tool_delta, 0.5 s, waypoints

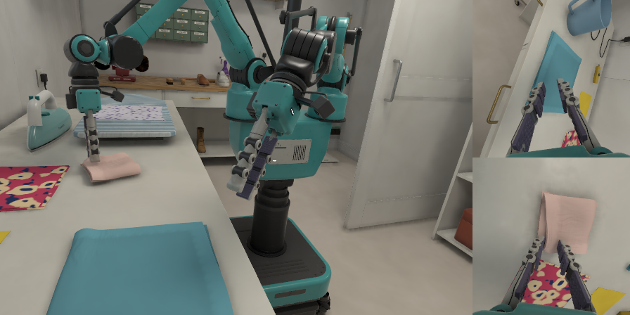R -351 291 742, 9 99 -14, 52 -17 -84, 28. L 26 197 422, -36 77 -53, -42 -64 -64, 26. Camera 1136, 3 35 94, 100 -8 0

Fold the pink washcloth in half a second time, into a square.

R497526431517499500556 L500500500
